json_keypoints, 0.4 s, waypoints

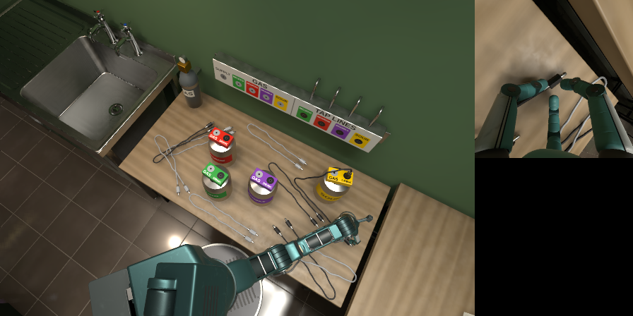R 639 -10 40, 14 -38 -91, -66 -72 20, 25, tips 0 -21 152, 18 11 152, -18 11 152. Base. Camera 163 -19 1293, 12 39 -91, 94 -35 -2
{"arm": {"points": [622.7, 35.2, 150.1, 654.0, 6.0, 35.7, 624.0, -26.9, 44.9], "thumb": [0.0, -21.0, 152.5], "index": [18.3, 10.6, 152.2], "middle": [-18.2, 10.5, 152.2]}, "base": [0.0, 0.0, 0.000]}

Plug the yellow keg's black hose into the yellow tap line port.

{"arm": {"points": [624.2, 32.7, 126.0, 656.1, 4.0, 11.6, 626.1, -29.4, 20.8], "thumb": [0.0, -21.2, 152.5], "index": [18.9, 10.4, 152.0], "middle": [-18.4, 10.3, 152.1]}, "base": [-0.2, 0.0, 0.001]}
